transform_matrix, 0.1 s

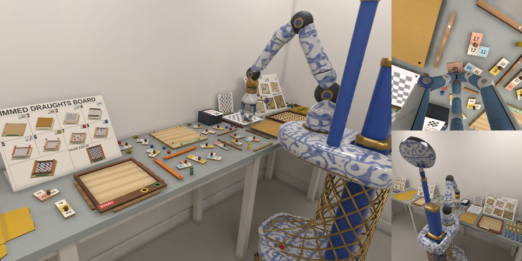R 427 73 107, 0 -1 -100, 10 99 -1, 6, tips 0 -11 145, 9 5 145, -10 6 145. Base. Camera -376 1197 542, 69 -62 -36, -66 -75 3
matrix: -0.995 0.101 0.004 0.427 0.101 0.995 -0.007 0.073 -0.005 -0.007 -1.000 0.107; gripper: 0.006; thumb: 0.000 -0.011 0.145; index: 0.009 0.005 0.145; middle: -0.010 0.006 0.145
base: 0.000 0.000 0.000

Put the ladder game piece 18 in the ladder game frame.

matrix: -0.995 0.101 0.004 0.427 0.101 0.995 -0.007 0.073 -0.005 -0.006 -1.000 0.107; gripper: 0.000; thumb: 0.000 0.002 0.138; index: -0.009 -0.005 0.133; middle: 0.006 -0.004 0.134
base: -0.012 0.034 0.000
